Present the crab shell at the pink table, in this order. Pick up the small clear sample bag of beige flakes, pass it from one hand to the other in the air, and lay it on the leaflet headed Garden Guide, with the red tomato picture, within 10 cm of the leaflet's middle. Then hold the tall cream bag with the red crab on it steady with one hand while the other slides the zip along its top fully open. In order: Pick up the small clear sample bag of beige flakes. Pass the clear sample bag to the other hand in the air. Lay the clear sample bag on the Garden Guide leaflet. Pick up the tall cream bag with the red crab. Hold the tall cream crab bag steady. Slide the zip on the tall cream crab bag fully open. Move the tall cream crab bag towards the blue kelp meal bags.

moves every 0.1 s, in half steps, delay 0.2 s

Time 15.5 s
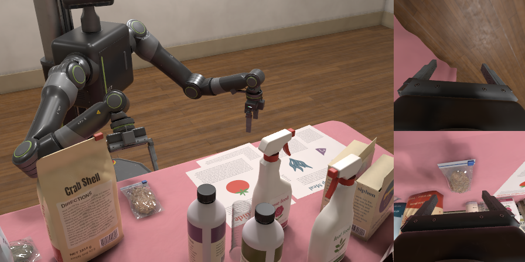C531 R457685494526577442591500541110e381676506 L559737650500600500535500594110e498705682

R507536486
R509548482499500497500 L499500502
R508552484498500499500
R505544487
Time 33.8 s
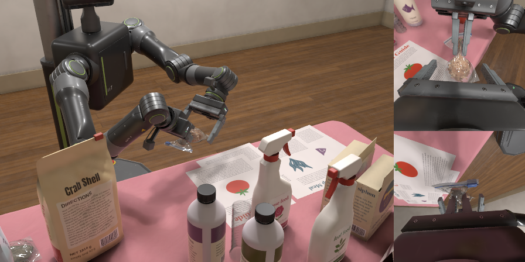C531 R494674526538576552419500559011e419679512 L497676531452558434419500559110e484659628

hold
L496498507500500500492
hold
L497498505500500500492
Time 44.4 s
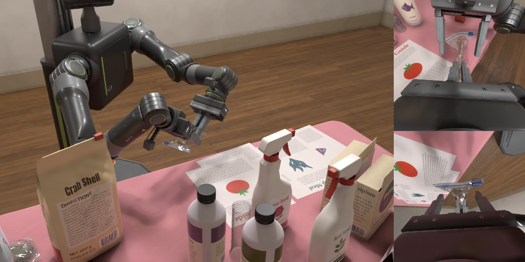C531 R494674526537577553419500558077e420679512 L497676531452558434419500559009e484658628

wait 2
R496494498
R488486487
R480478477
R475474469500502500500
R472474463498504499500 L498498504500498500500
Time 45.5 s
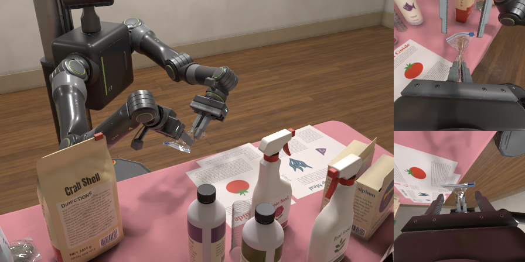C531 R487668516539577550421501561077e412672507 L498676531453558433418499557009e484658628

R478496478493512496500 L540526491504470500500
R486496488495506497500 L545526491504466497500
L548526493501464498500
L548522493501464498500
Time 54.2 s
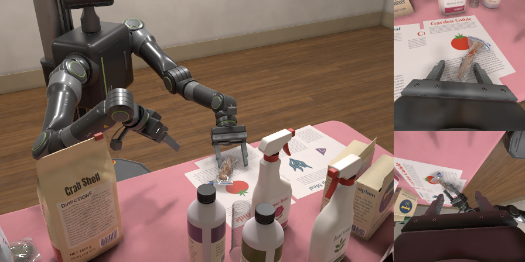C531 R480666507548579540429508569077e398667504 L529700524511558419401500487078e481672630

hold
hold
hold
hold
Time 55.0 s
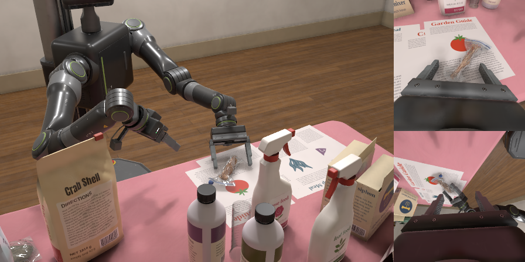C531 R480666507548579540429508570077e398667504 L529700524511557419401501487099e481673630

hold
hold
hold
hold
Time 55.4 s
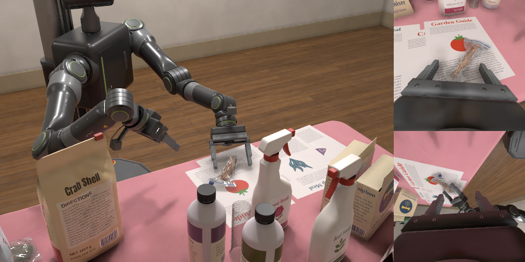C531 R480666507548579540429508570077e398667504 L529700524511557419401501487099e481673630

hold
hold
hold
hold
R498494504 L495494506
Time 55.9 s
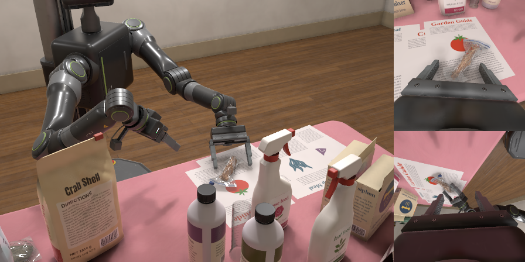C531 R480666507548579540429508570077e398667504 L529700524511557419401501487099e481673630

R498486504e506492501 L495486506e501480498
R499476502e504480502 L497476505e504464497
R498468504e504472502 L497464505500500500500e504454497
R498460504e506468501 L496460507e503452499
R499452502e508460502 L496452504e503450499
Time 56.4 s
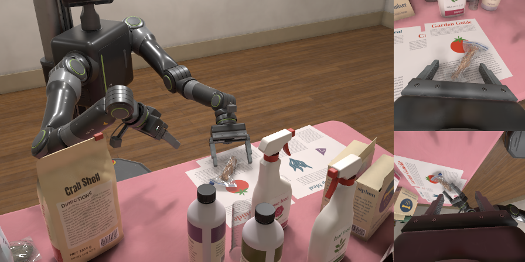C531 R480663507548579540429508570077e398664504 L529697524511557419401501487099e481670630

R499446502e511458501 L496444504e503448499
R498448504e509458500 L496446504e503450499
R498454504e506462501 L497454505e503450499
R498458504e506464501 L497458505e503452499
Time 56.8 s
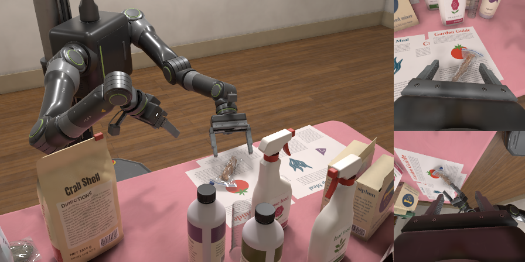C531 R480653507548579540429508570077e398654504 L529687524511557419401500487099e481661630

R499460502e506466501 L496460507e501454498
R499460502e504464502 L496458507e501452498
R498456504e504462502 L496456504e501448498
R496454503e506462501 L496454504e502448496
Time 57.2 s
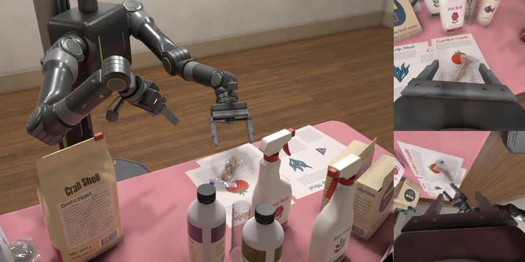C531 R480644507548579540429508570077e399645504 L529678524511557419401500487099e481652630

R496458503e506464501 L495458506e501452498
R498458504e506464501 L496456507e503450499
R498456504e508462502 L497456505e503448499
R498458504e508464502 L497456505e504450497
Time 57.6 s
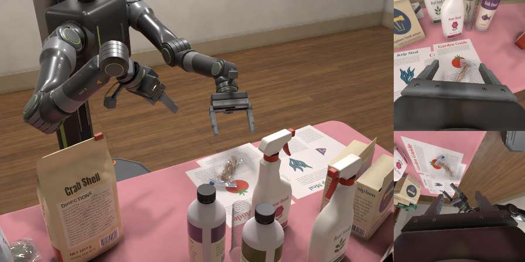C531 R480635507547579540429508570077e398636503 L529668524511557419401500487099e481643630

R499460502e506466501 L495460506e501452498
R499456502e508462502 L495456506e501450498
R498456504e506462501 L495456506e501448498
R498456504e506462501 L496456507e504446497
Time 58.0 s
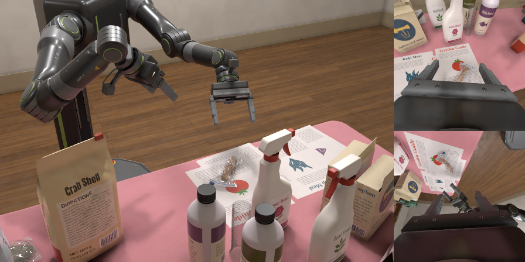C531 R480626507548579540429508570077e398627503 L529659524511557419401500487099e481634630

R498454504e508460502 L497452505e504446497
R498456504e508462502 L497454505e504448497
R498458504e506464501 L495458506e501450498
R498456504e506462501 L495456506e501448498
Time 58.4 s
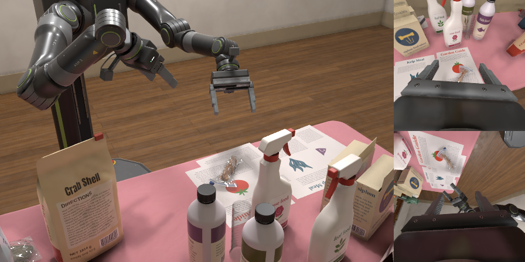C531 R480616507548579540429508570077e398617504 L529650524511557419401500487099e481624630

R498458504e505464503 L495458506e501448498
R498466504e504468502 L495466506e501450498
R498476504e504478502 L495476506e501458498
R498486504e504490502 L496484507e504472497
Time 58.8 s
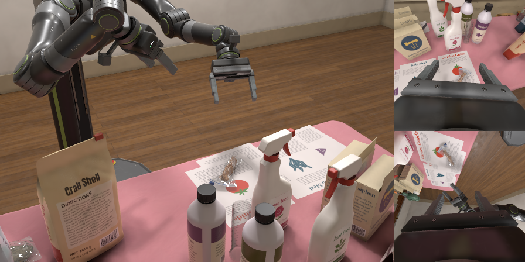C531 R480608507548579540429508570077e398608504 L529642524511557419401500487099e481615630

hold
hold
hold
hold
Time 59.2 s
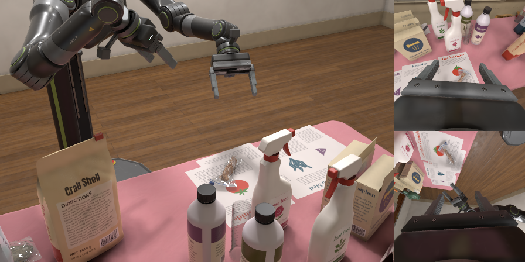C531 R480604507548579540429508570077e398604504 L529638524511557419401500487099e481611630

R487502482499502502489 L491498509497504501500
R474508458496504503500 L485500512496508504500
R461512435494504504500 L479502519492514507500
R450514421493506505500 L474502525489518508500
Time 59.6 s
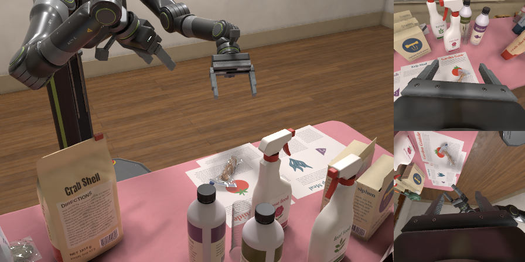C531 R478605504547579539429508570077e397604503 L528638525508557418401499489099e481612630

R441516412492506507500 L473500531487522507500
R439512413490506506500 L471498535486524506500
R442508410487508503500 L468496536484524505500
R446504408486508502500 L468494537483524503500
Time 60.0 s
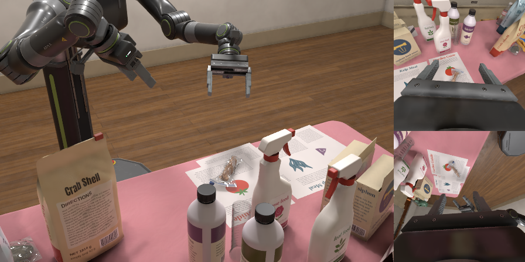C531 R467609485545583533432509572066e389599502 L524639529493550414400494504099e482620634

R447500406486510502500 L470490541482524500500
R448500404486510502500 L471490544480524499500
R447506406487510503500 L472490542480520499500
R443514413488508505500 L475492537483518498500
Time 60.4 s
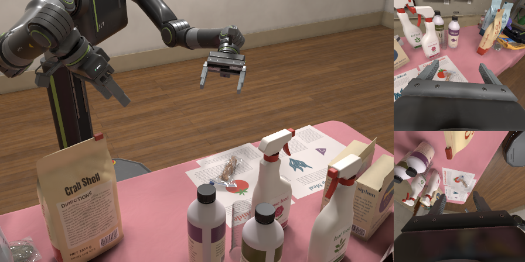C531 R456610464546586522436515576066e386594502 L517638537477538411403494523099e481629639

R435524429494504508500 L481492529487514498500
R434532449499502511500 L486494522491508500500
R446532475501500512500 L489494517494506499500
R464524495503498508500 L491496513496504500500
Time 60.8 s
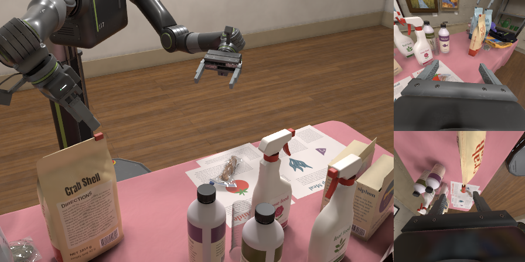C531 R442614445543589515439516578066e392590502 L513637544467528410406499534099e480636644

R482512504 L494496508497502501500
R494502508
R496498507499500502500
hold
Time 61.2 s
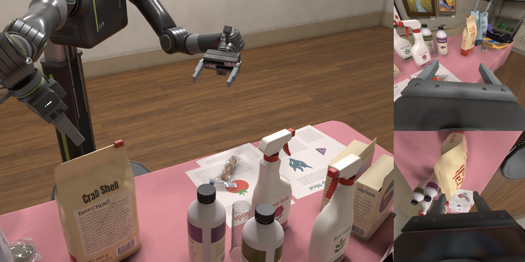C531 R436619442539590517438512577066e396586502 L512636546465526410407500537099e479638645

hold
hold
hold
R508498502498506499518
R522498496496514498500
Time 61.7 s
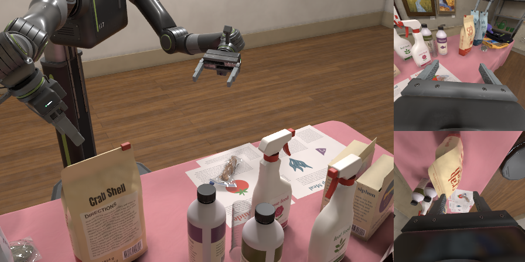C531 R436619442539591517437512577066e396586502 L512636545464526410407500537099e479638645

R538498488494520499500
R543500481494524499500
R541506485494524499500
R530516489494522499500
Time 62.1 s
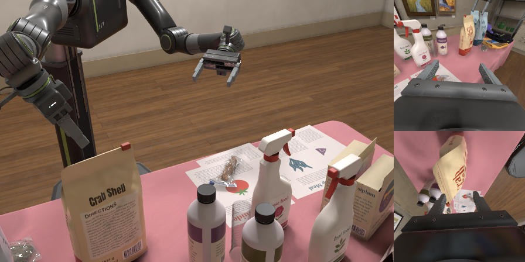C531 R441619439540591512445514582066e399586502 L512636545465526410407500537099e479638645

R514532494
R504542502 L496496504
R501546507
R498546508 L498498504
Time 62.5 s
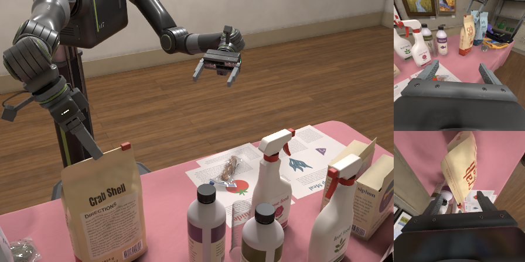C531 R448623435542591503457517589084e403588503 L512636545465526410407500537099e479638645

R498538508
R498528508
R498514508
hold
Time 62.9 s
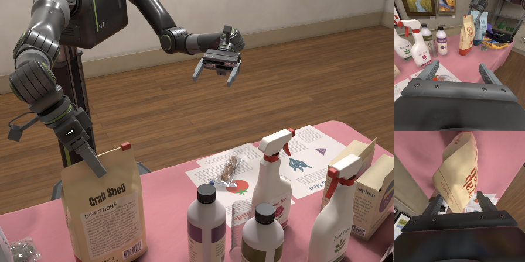C531 R448633434542591503457517589084e402594503 L512636546464526410407500537099e479638645

hold
R496496507500502500460
R496498507500502500460
R497498510500500500460
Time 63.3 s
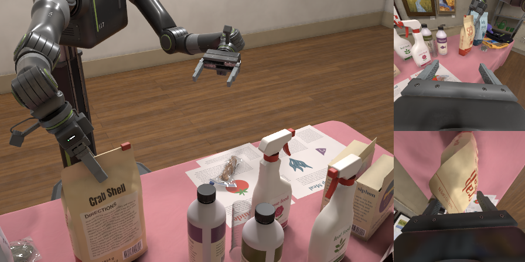C531 R449636434542591503457517589084e402595503 L512636546465526410407500537099e479638645

R497498510500500500460
R496496507498500499460
R496496507498500499460
R495496509500500500460
